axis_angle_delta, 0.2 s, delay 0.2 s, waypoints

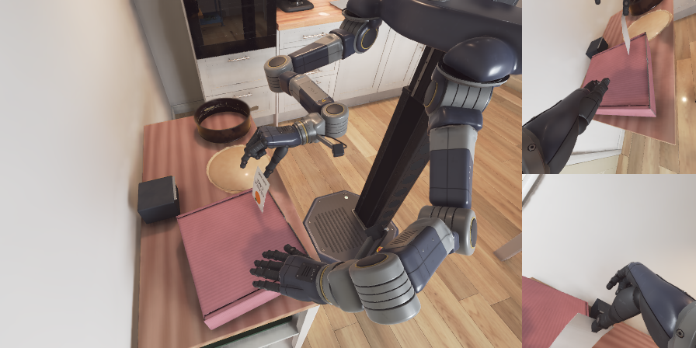R 558 159 246, 70 8 -71, 71 -3 70, 48, tips 15 -6 125, 15 71 125, 6 44 74, -10 40 66, -21 39 59. L 529 429 140, -3 3 -100, -65 76 4, 28, tips 56 -104 74, 27 -143 97, 4 -150 106, -18 -145 97, -40 -123 85. Base. Camera 641 588 694, -16 -66 -74, -96 28 -4

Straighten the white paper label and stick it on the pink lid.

right position: 3.6 4.3 -0.4; rotation: 0.67 0.09 -0.74 0.9; gripper: 2.8; thumb: 0.0 1.5 0.1; index: 0.1 -0.9 -0.3; middle: 0.0 0.0 -0.5; ring: 0.0 0.0 -0.5; little: 0.1 0.1 -0.4
left position: 3.2 -0.4 -1.4; rotation: 0.00 -0.21 -0.98 1.4; thumb: 0.0 0.0 0.0; index: 0.0 0.0 0.0; middle: 0.0 -0.3 -0.4; ring: 0.0 0.1 0.1; little: 0.0 0.0 0.0
base: 0.0 0.0 0.0
